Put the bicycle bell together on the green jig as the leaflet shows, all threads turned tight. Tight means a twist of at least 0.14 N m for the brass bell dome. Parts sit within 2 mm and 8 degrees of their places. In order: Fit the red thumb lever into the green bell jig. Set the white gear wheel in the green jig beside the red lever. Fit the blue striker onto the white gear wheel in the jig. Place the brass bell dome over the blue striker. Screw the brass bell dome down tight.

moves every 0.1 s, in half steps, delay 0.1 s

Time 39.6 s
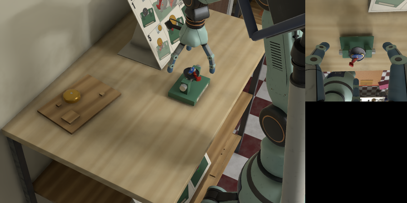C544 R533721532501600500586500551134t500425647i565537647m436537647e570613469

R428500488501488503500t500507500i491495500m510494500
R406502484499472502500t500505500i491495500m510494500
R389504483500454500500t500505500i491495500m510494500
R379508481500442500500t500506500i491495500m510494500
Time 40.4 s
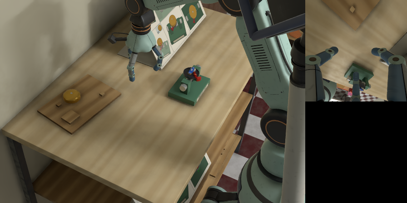C544 R489724525501600500537500593088t500444647i543524647m457525647e553621477

R382524482499428502500t500509500
R381528480499428502500t500499499i496498499m504498499
R383530481501430503500t500503499i491495498m509495499
R387532482501436503500i498499500m502499500
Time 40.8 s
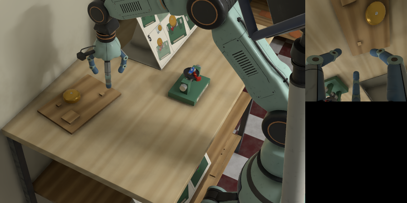C544 R463729520501600500483500599078t500450647i540523647m461523646e536634481

R395532484499446502500t500508500i495497500m505497500
R409530486499458502500t500502501i504502501m496502501
R428526488501472503500
R448520493501486503500t500498500
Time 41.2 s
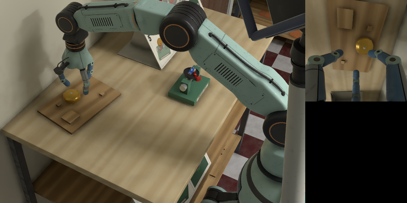C544 R441736517501600500448501585071t500455647i537521647m464521647e520653483

R467512495
R483506499
R494502499
hold
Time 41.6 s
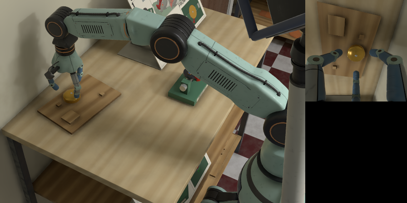C544 R435738516500600500445500583075t500454647i539523647m461523647e514663484

hold
hold
hold
R504514502t500502500i498499500m502498500
R505528503t500506500i493496499m507496499
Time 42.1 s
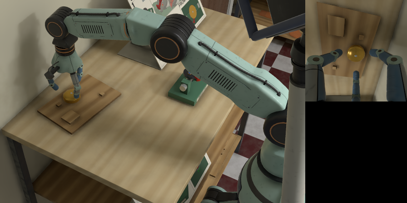C544 R434738516500600500445500583076t500454647i540523647m461523647e514663483

R504534502t500502500i498499500m502499500
R502534501t500505499i493496499m506496499
R502528501t500501500i501501500m499501500
R502520501
